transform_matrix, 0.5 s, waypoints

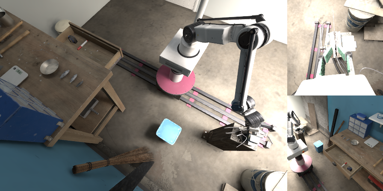R 757 -339 658, 56 15 -82, 25 -97 0, 20. Base. Camera 198 -868 1689, -25 29 -92, 83 55 -5
matrix: 0.791 0.254 0.557 0.757 0.209 -0.967 0.145 -0.339 0.576 0.001 -0.818 0.658; gripper: 0.020
base: 0.000 0.000 0.000

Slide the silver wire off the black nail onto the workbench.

matrix: 0.790 0.254 0.557 0.757 0.209 -0.967 0.145 -0.339 0.576 0.001 -0.818 0.659; gripper: 0.006
